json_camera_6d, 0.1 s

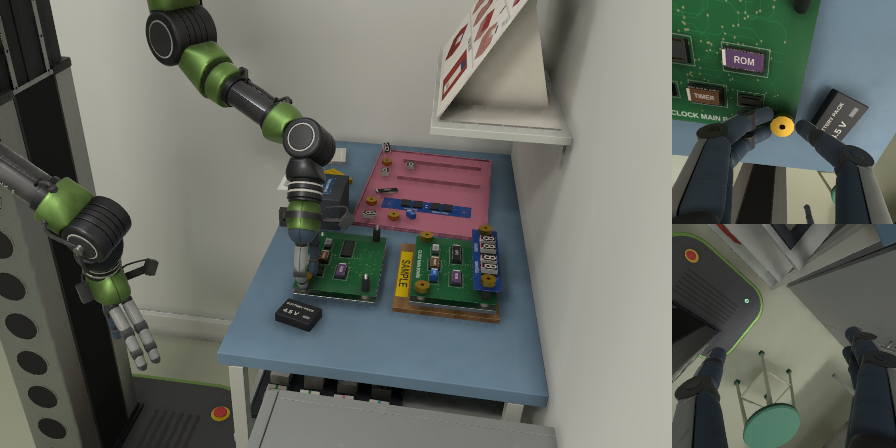R -343 201 1066, 22 91 34, 60 15 -79, 126, tips 0 -75 146, 12 74 147, -12 74 147. L -56 91 1138, -1 86 51, -11 50 -86, 25, tips 0 21 145, 12 -20 147, -12 -21 147. Base. Camera 1503, 2 -86 -51
{"right": {"position": [-0.343, 0.201, 1.066], "rotation": [0.770, -0.378, 0.514, 0.599, 0.152, -0.786], "gripper": 0.126, "thumb": [0.000, -0.075, 0.146], "index": [0.012, 0.074, 0.147], "middle": [-0.012, 0.074, 0.147]}, "left": {"position": [-0.056, 0.091, 1.138], "rotation": [0.994, 0.067, -0.087, -0.109, 0.505, -0.856], "gripper": 0.025, "thumb": [0.000, 0.021, 0.145], "index": [0.012, -0.020, 0.147], "middle": [-0.012, -0.021, 0.147]}, "base": [0.000, 0.000, 0.000]}

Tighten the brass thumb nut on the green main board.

{"right": {"position": [-0.343, 0.201, 1.066], "rotation": [0.770, -0.378, 0.513, 0.599, 0.153, -0.786], "gripper": 0.126, "thumb": [0.000, -0.075, 0.146], "index": [0.012, 0.074, 0.147], "middle": [-0.012, 0.074, 0.147]}, "left": {"position": [-0.056, 0.091, 1.138], "rotation": [0.992, 0.076, -0.102, -0.126, 0.504, -0.854], "gripper": 0.021, "thumb": [0.000, 0.020, 0.145], "index": [0.012, -0.017, 0.147], "middle": [-0.012, -0.016, 0.147]}, "base": [0.000, 0.000, 0.000]}
